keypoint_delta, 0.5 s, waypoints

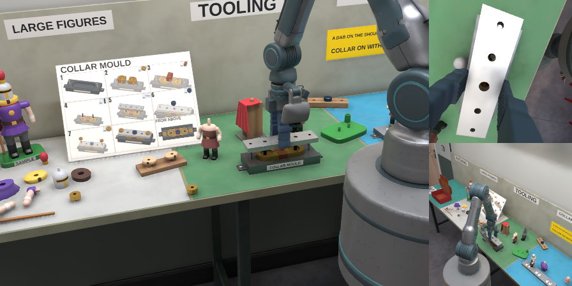R 164 616 1202, 2 100 -8, 23 -8 -97, 53. Base. Camera 691, -2 45 89, 100 5 0

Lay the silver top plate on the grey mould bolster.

R500510500502500489497501508 B500499500
